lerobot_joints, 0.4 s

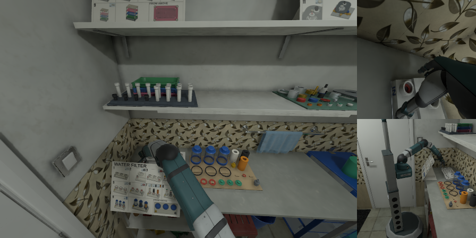R joints -18 62 70 11 -11, 741 234 65, 5 -11 -99, 89 46 0, 70, tips 17 -11 124, 15 105 124, 6 43 74. Torso joints 731. Base. Camera 27 149 847, 83 -23 -50, -27 -96 0
{"j1.pos": -18.3, "j2.pos": 61.8, "j3.pos": 70.0, "j4.pos": 10.8, "j5.pos": -11.3, "grip.pos": 73, "thumb_x.pos": 17.4, "thumb_y.pos": -10.5, "thumb_z.pos": 123.6, "index_x.pos": 15.3, "index_y.pos": 105.2, "index_z.pos": 123.7, "middle_x.pos": 6.2, "middle_y.pos": 43.5, "middle_z.pos": 74.0, "t1.pos": 730.8, "forward.pos": 0.0, "left.pos": 0.0, "turn_left.pos": 0.0}

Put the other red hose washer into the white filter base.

{"j1.pos": -18.0, "j2.pos": 60.0, "j3.pos": 71.7, "j4.pos": 10.7, "j5.pos": -11.5, "grip.pos": 66, "thumb_x.pos": 15.4, "thumb_y.pos": -6.1, "thumb_z.pos": 124.1, "index_x.pos": 15.4, "index_y.pos": 93.5, "index_z.pos": 125.6, "middle_x.pos": 6.2, "middle_y.pos": 43.1, "middle_z.pos": 74.0, "t1.pos": 730.9, "forward.pos": 0.2, "left.pos": 0.0, "turn_left.pos": 0.0}
